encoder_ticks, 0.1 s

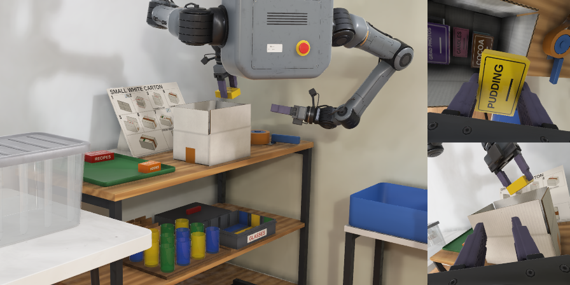R joints 53 71 -122 113 52 32 -114, 375 -187 212, 51 85 14, 85 -49 -16, 40. L joints 97 8 -98 81 -69 4 15, 538 -60 260, 14 -22 -96, 49 -83 26, 56. Torso joints 562. Base. Camera -1909 893 551, 92 -34 -19, -34 -94 1
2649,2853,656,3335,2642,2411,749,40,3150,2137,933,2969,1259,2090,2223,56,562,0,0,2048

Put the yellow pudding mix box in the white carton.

2650,2856,655,3335,2641,2414,749,40,3133,2087,901,2901,1241,2107,2203,52,562,0,0,2048
